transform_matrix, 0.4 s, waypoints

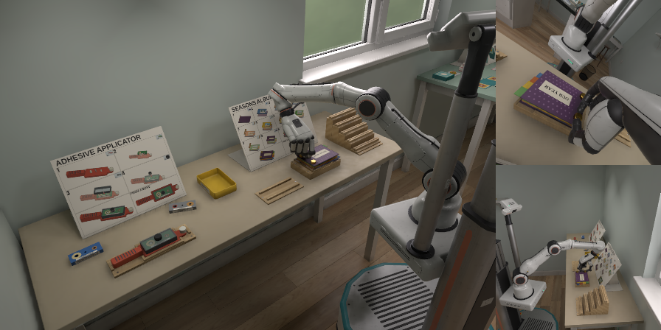R 528 317 58, 0 -1 -100, -97 -23 0, 6, tips 25 47 155, 25 84 156, 9 63 89, -15 60 80, -31 59 72. Base. Camera -726 952 924, 80 -24 -54, -32 -95 -4
matrix: 0.233 -0.972 0.002 0.528 -0.972 -0.233 -0.014 0.317 0.014 0.001 -1.000 0.058; gripper: 0.006; thumb: 0.025 0.047 0.155; index: 0.025 0.084 0.156; middle: 0.009 0.063 0.089; ring: -0.015 0.060 0.080; little: -0.031 0.059 0.072
base: 0.000 0.000 0.000

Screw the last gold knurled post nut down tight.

matrix: 0.150 -0.989 -0.008 0.527 -0.989 -0.150 0.004 0.319 -0.005 0.007 -1.000 0.057; gripper: 0.008; thumb: 0.025 0.044 0.155; index: 0.025 0.086 0.156; middle: 0.009 0.062 0.089; ring: -0.015 0.059 0.080
